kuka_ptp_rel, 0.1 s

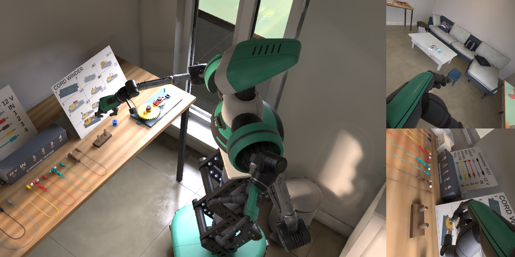R joints 11 50 -15 98 30 -51 6, 528 -393 130, 14 -27 -95, 98 19 9, 16, tips 17 25 107, 17 69 108, 6 43 74, -10 40 66, -22 39 60. L joints -27 54 102 144 66 -115 108, 222 502 569, 85 -1 -53, 8 -98 15, 96, tips 15 12 123, 21 -106 124, 4 -106 125, -13 -107 122, -28 -104 102. Torso joints 341. Base. Camera 497 1119 1613, -18 -67 -72, -98 18 8

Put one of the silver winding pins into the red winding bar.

R: PTP_REL {A1 0.63, A2 -1.18, A3 -1.30, A4 -2.41, A5 -0.38, A6 1.47, A7 -1.58}
L: PTP_REL {A1 0.05, A2 -0.03, A3 0.09, A4 0.02, A5 0.07, A6 -0.06, A7 -0.05}
